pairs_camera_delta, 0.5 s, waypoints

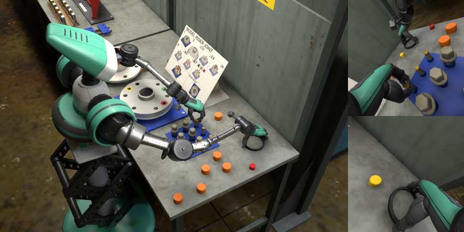R 393 122 1859, 3 71 70, 81 -43 40, 96, tips 15 -14 122, 21 107 124, 4 108 124, -13 104 121, -28 102 104. L 114 20 1899, 6 72 69, -100 2 6, 7, tips 15 -35 124, 24 -58 125, 6 -57 125, -10 -42 56, -22 -42 51. Base. Camera 2220, -1 -72 -70

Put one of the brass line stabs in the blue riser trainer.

R: position x=+0 y=-2 z=-2 rotation rx=-0.3 ry=-0.3 rz=+0.3 grip=-7 thumb thumb_x=+0 thumb_y=+25 thumb_z=+5 index index_x=-1 index_y=-13 index_z=+4 middle middle_x=+0 middle_y=-5 middle_z=+1 ring ring_x=+0 ring_y=-4 ring_z=+1 little little_x=+0 little_y=+0 little_z=+0 | L: position x=+0 y=-25 z=-23 grip=-7 thumb thumb_x=+0 thumb_y=-14 thumb_z=-5 index index_x=-2 index_y=+8 index_z=-3 middle middle_x=+0 middle_y=+8 middle_z=-3 ring ring_x=+0 ring_y=+0 ring_z=+0 little little_x=+1 little_y=+1 little_z=+1 | base forward=+0 left=+0 turn_left=+0.0
